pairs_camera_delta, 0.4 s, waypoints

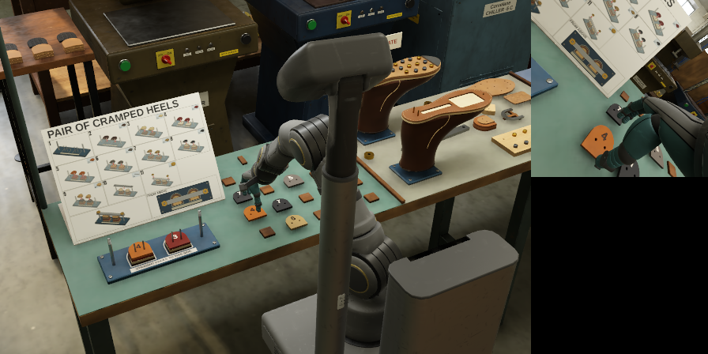R -35 59 1756, 2 81 58, -42 -52 74, 65, tips 12 1 105, 17 78 106, 3 78 106. Base. Camera 1133, -2 -81 -59

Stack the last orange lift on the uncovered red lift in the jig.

position x=+2 y=+9 z=+9 rotation rx=+0.0 ry=+0.0 rz=+0.1 grip=-1 thumb thumb_x=+0 thumb_y=+0 thumb_z=+0 index index_x=+0 index_y=+0 index_z=+0 middle middle_x=+0 middle_y=+0 middle_z=+0 | base forward=+0 left=+0 turn_left=+0.0
